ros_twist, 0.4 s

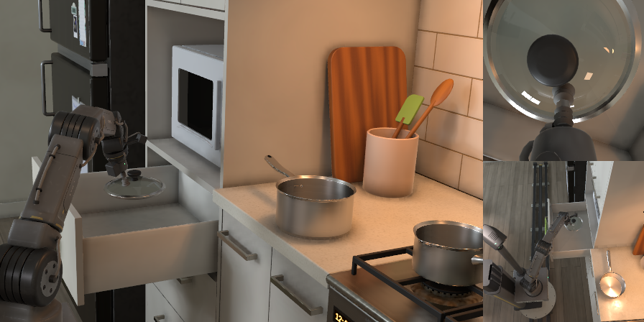R 431 532 184, 31 19 -93, 52 -86 0, 0. Base. Camera -126 -1318 796, 43 86 -27, 90 -44 4

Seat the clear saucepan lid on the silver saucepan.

twist: {linear: {x: -0.005, y: -0.047, z: 0.101}, angular: {x: 0.01, y: 0.00, z: -0.25}}
gripper: {position: 0.000}
cmd_vel: {linear: {x: 0.000, y: 0.000}, angular: {z: 0.000}}
